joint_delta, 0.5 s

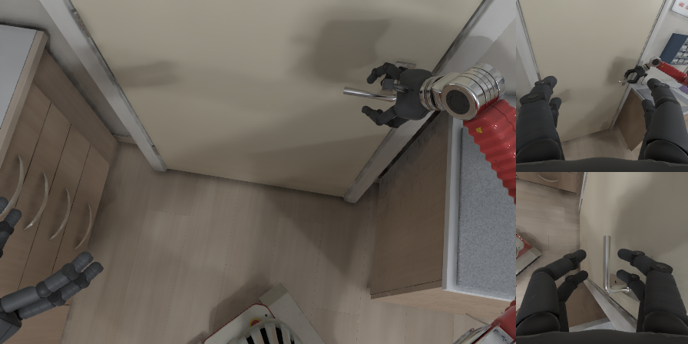R joints -18 53 28 108 -115 70 -142, 435 -542 1068, 56 11 -82, 66 -66 36, 45, tips 18 -30 147, 18 31 147, -18 31 147, -18 -31 147. L joints 31 48 -22 128 -87 45 -102, 461 84 1331, 38 -91 -16, -90 -40 15, 126, tips 18 74 147, 18 -74 147, -18 -74 147, -18 74 147. Torso joints 632. Camera 222 -80 1915, 25 -18 -95, -58 -81 1

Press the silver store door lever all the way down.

R565502411431484456484480t500512500i500491500m500491500r500509500
